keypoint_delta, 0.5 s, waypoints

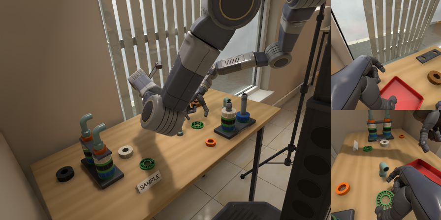R 98 484 834, 11 80 -59, -98 0 -18, 43, tips 15 7 120, 15 87 120, 6 43 74, -10 40 66, -22 39 59. L -67 420 930, 50 81 30, 51 0 -86, 43, tips 16 -7 120, 15 -86 120, 6 -43 74, -10 -40 66, -22 -39 59. Base. Camera 534, -4 46 89, 100 9 0

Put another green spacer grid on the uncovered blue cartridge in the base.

R500539500495501499504501502t500501498i500498497m500500500r500500500l500500499 L500500500497500504502500496t500500500i500500500m500500500r500500500l500500500 B500500500
